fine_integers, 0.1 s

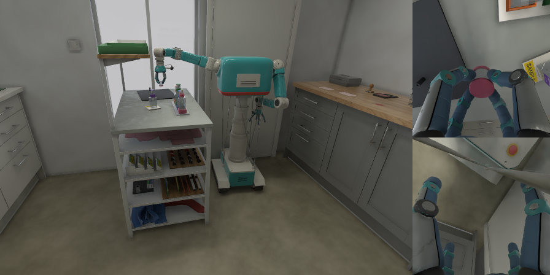R 131 -214 579, -1 0 -100, 98 -21 -1, 126, tips 0 -73 123, 72 0 123, 0 72 123, -72 0 123. L -80 685 1005, 0 2 -100, -72 -69 -1, 26, tips 0 20 123, 19 0 123, 0 -20 123, -21 0 122. Base. Camera -1876 575 1356, 90 -13 -42, -13 -99 2
13056,-21437,57939,-24404,-19729,127,12610,0,-7256,12321,7239,0,12327,0,7239,12327,-7239,0,12327,-7986,68488,100495,-28741,12266,64,2628,0,1991,12286,1910,0,12282,0,-1977,12302,-2076,0,12217,0,0,0

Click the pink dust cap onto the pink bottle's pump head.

13064,-21437,57942,-24406,-19731,121,12610,0,-7253,12323,7235,0,12329,0,7235,12329,-7235,0,12329,-13365,65858,101890,-28816,12299,16,1117,0,170,11287,-505,0,10876,0,635,10794,141,0,11009,1,0,1
